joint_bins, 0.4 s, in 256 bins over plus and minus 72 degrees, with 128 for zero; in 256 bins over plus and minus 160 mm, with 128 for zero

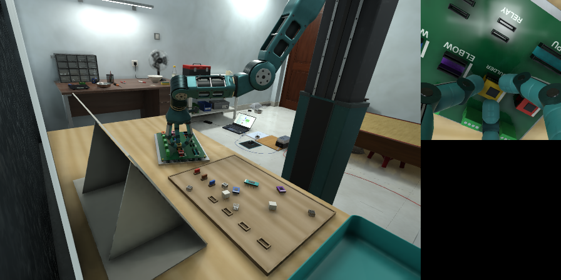R joints 15 20 67 -41 -84 -94, 456 -175 43, -3 -1 -100, 13 99 -1, 20, tips 0 -17 153, 16 9 153, -16 9 153. Torso joints 801. Base. Camera 681 582 400, -40 -83 -39, -91 41 7

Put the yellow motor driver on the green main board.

128 128 128 128 128 128 75 128 115 129 143 136 130 114 136 130 128 128 128 128
